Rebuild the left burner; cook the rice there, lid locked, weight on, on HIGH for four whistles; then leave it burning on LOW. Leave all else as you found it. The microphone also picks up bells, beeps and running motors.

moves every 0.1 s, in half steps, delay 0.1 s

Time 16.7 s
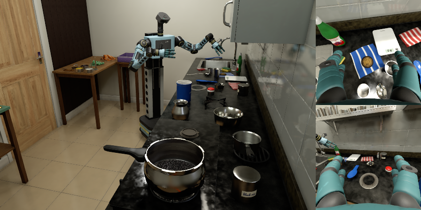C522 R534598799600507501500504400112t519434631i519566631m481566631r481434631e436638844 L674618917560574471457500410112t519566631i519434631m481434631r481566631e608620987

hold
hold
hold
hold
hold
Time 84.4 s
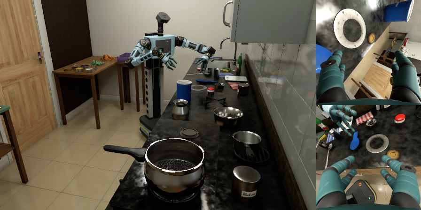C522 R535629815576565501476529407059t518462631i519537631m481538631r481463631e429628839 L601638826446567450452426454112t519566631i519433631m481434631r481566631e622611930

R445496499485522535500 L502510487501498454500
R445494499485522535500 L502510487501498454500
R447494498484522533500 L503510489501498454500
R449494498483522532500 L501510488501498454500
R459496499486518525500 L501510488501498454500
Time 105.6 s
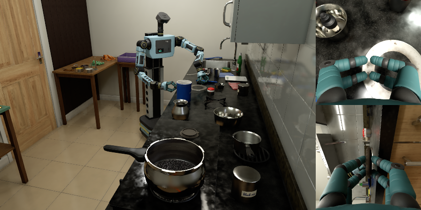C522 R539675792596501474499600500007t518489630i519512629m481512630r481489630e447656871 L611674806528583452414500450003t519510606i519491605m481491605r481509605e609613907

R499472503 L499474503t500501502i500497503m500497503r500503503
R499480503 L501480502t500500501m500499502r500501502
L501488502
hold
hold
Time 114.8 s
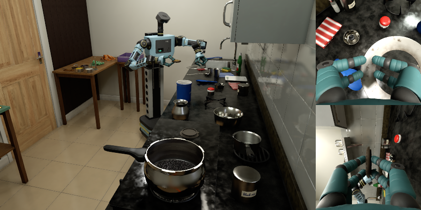C522 R533611783596500474500600500007t518489630i519512629m481511630r481489630e427636848 L606630815528583452413500450009t518514606i519489605m481482608r481519609e618595913

L500490504
hold
hold
hold
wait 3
B503494502
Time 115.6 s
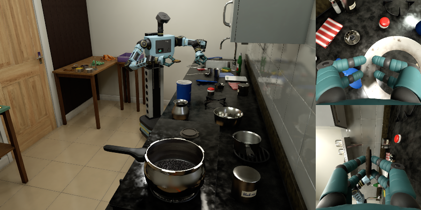C522 R533611783596500474500600500007t518489630i519512629m481511630r481489630e427636848 L606628816528583452414500450009t518514606i519489605m481482608r481519609e618594913

B508482507
B514470512
B516466513
B513472510
hold
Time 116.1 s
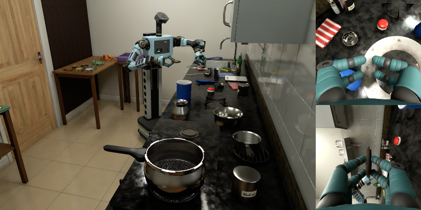C522 R531611775597500476500600500007t518489630i519512629m481511630r481489630e423636837 L603628810530583453415500447009t518514606i519489605m481482608r481519609e612595907

L506496515 B501497501
Rt500519491m500466475
B500500501
L495500496500500500500 B501498501
B502497501
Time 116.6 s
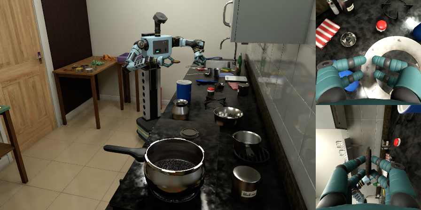C522 R530610774597500477500600499007t518489630i519512629m481511629r481489630e422636833 L602628809530583452416500446009t518514606i519489605m481482608r481519609e611595906

L495500496 B502496501
Rt500520490i500471483 B502496501
B502495502
B502495502
B502494502
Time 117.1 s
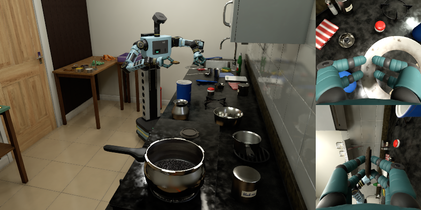C522 R529611771597500477500600500007t518489630i519511629m481511629r481488631e421636831 L601628806530583453416500446009t518514606i519489605m481482608r481519609e609595904

B503494502
B503493502
B503493503
B503493503
B504492503
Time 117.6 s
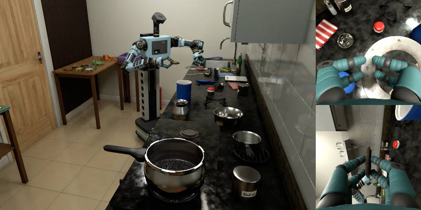C522 R528611768598500478500600500007t518489630i519511629m481511629r481488631e420636828 L600628804531583453416500446009t518514606i519489605m481482608r481519609e607595902

B504492503
B504491503
B504491503
B504490503
B504491504
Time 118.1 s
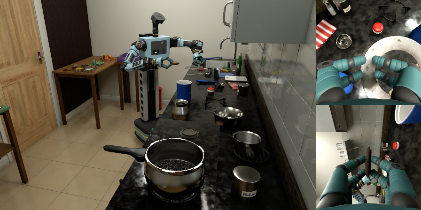C522 R527611764598500479500600500007t518489630i519511629m481511629r481488631e418636823 L598628801531583454417500444009t518514606i519489605m481482608r481519609e605595899

B504490504
B505490504
B505490504
B505490504
B504489504
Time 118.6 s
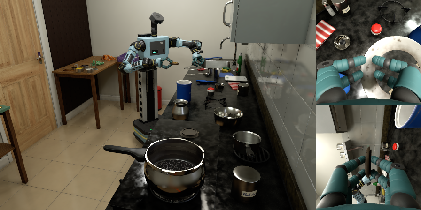C522 R526611761598500481500600500007t518489630i519511629m481511629r481488631e416636817 L597628799532583454418500443009t518514606i519489605m481482608r481519609e602595896

B505489504
B505489504
B505490504
B504490504
B505490504
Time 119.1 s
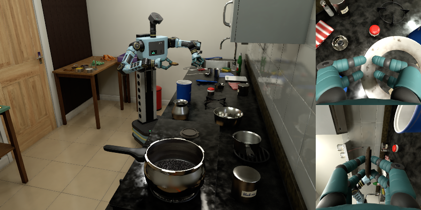C522 R525611756598500482500600500007t518489630i519511629m481511629r481488631e414636811 L595628795533583454418500442009t518514606i519489605m481482608r481519609e599595893

B505489504
B505489504
B504490504
B504490503
R500496504 B504491503
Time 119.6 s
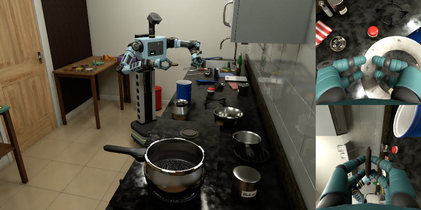C522 R524611752599500483500600500007t518489630i519511629m481511629r481488631e413636805 L594628792533583455419500441009t518514606i519489605m481482608r481519609e596595890

B504491503
L499498503 B504491504
B504491504
B504492503
B504492503
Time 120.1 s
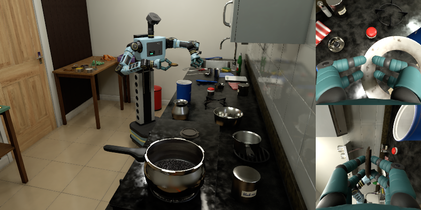C522 R524611748599500485500600500007t518489630i519511629m481511629r481488631e411636800 L592628789534583455420500440009t518514606i519489605m481482608r481519609e594595887

B504492503
B503493503
Rt500521489i500472484m500467477r500534478 B503494502
B503494502
B503494502
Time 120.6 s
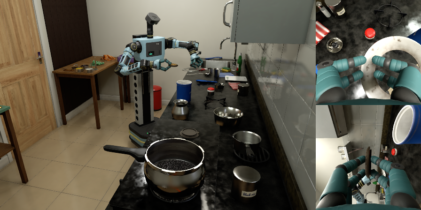C522 R523611744599500486500600500007t518489630i519511629m481511629r481489630e410636796 L591628786534583456421500439009t518514606i519489605m481482608r481519609e592595884

B502495502
B502496502
B501496501
B501496501
hold
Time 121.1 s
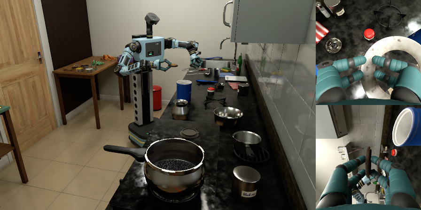C522 R523611742599500486500600500007t518489630i519511629m481511629r481489630e409636793 L591628785535583456421500439009t518514606i519489605m481482608r481519609e590595882

B501498501
hold
hold
B501498501
B505490504
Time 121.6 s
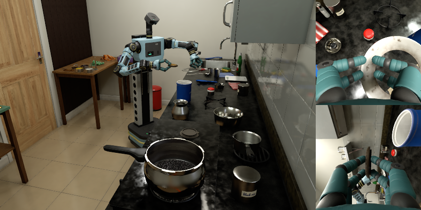C522 R522611742599500487500600500007t518489630i519511629m481511629r481489630e409636792 L590628784535583456421500439009t518514606i519489605m481482608r481519609e590595882

B508482507
B509481507
hold
hold
B500500500
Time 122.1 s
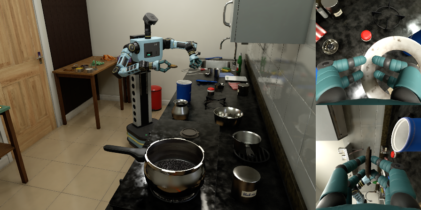C522 R521612735599500488500600500007t518489630i519511629m481511629r481489630e408636785 L588629778535583457422501437009t518514606i519489605m481482608r481519609e587595877

hold
B500498501
B501497501
B502496501
B502496501
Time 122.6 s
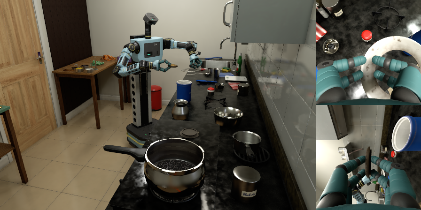C522 R522611736599500488500600500007t518489630i519511629m481511629r481489630e407636784 L589628780535583457422500437009t518514606i519489605m481482608r481519609e586595877

B502496502
B502495502
B503494502
B503494502
B503494503
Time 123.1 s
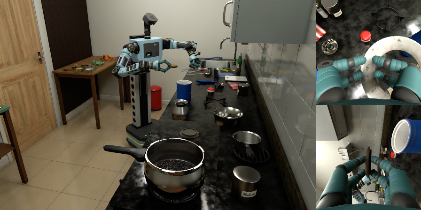C522 R521611735599500489500600500007t518489630i519511629m481511629r481489630e407636782 L588628778536583457423500437009t518514606i519489605m481482608r481519609e585595876

B503493503
B503492503
B503492503
B504492503
B504491503
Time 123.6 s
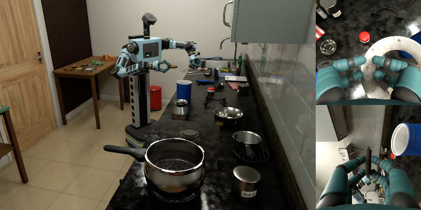C522 R521611731600500490500600500007t518489630i519511629m481511629r481489630e406636778 L587628776536583457423500436009t518514606i519489605m481482608r481519609e583595873

B504491503
B504491503
B505491504
B505490504
B505490504
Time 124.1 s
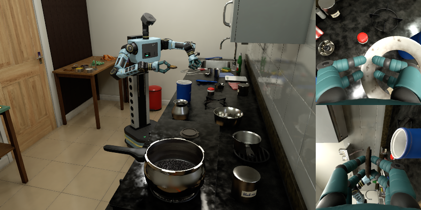C522 R520611727600500491500600500007t518489630i519511629m481511629r481489630e405636772 L586628772537583458424500435009t518514606i519489605m481482608r481519609e581595870

B504489504
B504489504
B505489504
B505490504
B505490504
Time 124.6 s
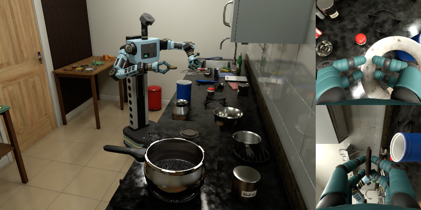C522 R519611723600500493500600500007t518489630i519511629m481511629r481489630e403636766 L585628769537583458425500434009t518514606i519489605m481482608r481519609e578595867

B505490504
B505489504
B504489504
B504489504
B505490503
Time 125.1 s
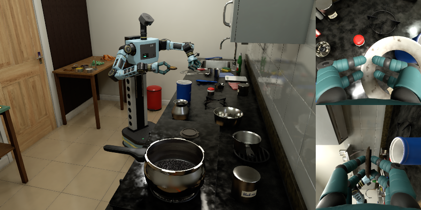C522 R519611719600500494500600500007t518489630i519511629m481511629r481489630e402636760 L584628766538583459426500433009t518514606i519489605m481482608r481519609e576595863

B505490503
B505490504
B504490504
B504491504
B504491503
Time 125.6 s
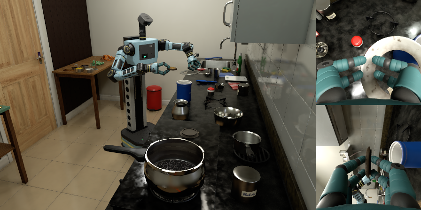C522 R519611714600500495500600500007t518489630i519511629m481511629r481489630e401636754 L583628762538583459427500432009t518514606i519489605m481482608r481519609e574595859

B504492503
Ri500473485r500534477 B504492503
B503492503
B503492503
B503493503
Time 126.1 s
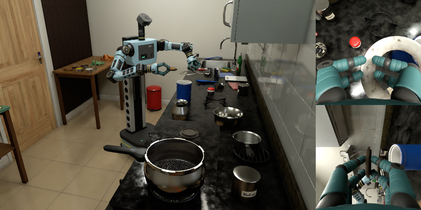C522 R518611710600500497500600500007t518489630i519512629m481511629r481489630e401636749 L582628759539583460428500431009t518514606i519489605m481482608r481519609e572595856

B503494502
B503494502
B503494502
B503495502
B502496502
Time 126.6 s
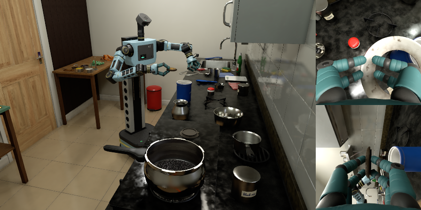C522 R518611707600500497500600500007t518489630i519512629m481511629r481489630e400636745 L581628757539583460428500430009t518514606i519489605m481482608r481519609e570595854

B501496501
B501496501
hold
B501498501
hold
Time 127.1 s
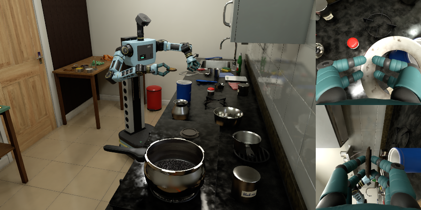C522 R518611706600500498500600500007t518489630i519512629m481511629r481489630e400636743 L580628755539583460429500430009t518514606i519489605m481482608r481519609e569595853

hold
B501498501
B505490504
B509482507
B509481507
